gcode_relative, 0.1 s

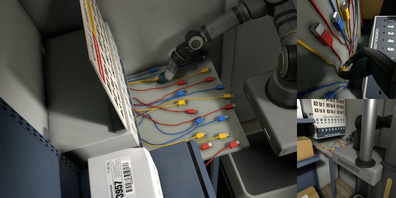R 462 -255 868, 57 -39 -72, 56 83 0, 4, tips 13 28 105, 13 52 105, 6 37 56. Base. Camera 509 484 1883, 2 -55 -84, -96 23 -17

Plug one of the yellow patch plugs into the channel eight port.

G91 G1 X-8.5 Y17.0 Z0.7 A-0.3 B0.0 C2.8 S0.0
